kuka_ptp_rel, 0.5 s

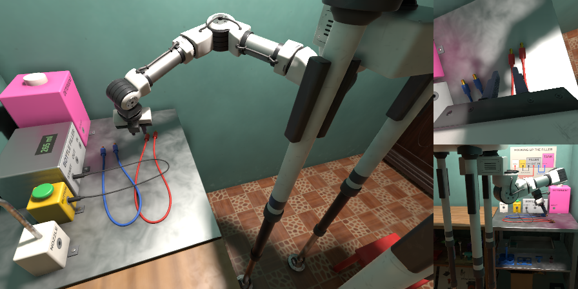R joints -31 101 -108 91 78 -88 128, 493 524 72, 46 -3 -89, -9 -100 -1, 28. Torso joints 602. Base. Camera -179 468 550, 71 -26 -65, -31 -95 4

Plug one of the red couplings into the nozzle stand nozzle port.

PTP_REL {A1 1.01, A2 -0.62, A3 -0.25, A4 -1.04, A5 0.64, A6 -0.87, A7 2.79}
